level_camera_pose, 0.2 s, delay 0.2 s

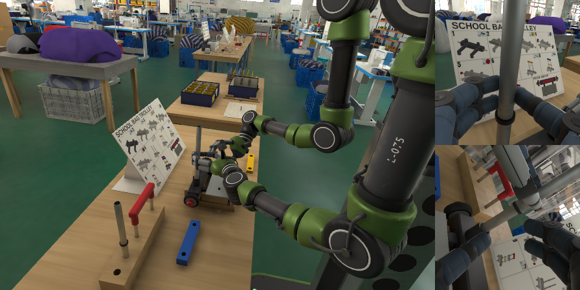R 26 507 809, -80 16 -57, -39 -86 32, 33, tips 0 -26 145, 12 25 147, -12 25 147. L -36 471 759, -76 9 64, 64 2 77, 10, tips 0 13 144, 12 -13 146, -12 -14 146. Base. Camera 685, 3 49 87, 100 -7 0
R506627452420516443461414532033t500500500i500500500m500500500 L491618440424509564564502577010t500500500i500500500m500500500 B500500500

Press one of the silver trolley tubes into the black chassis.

R506627452420516443461414532034 L491622440424509564564502577000t500474486i500521490m500524488
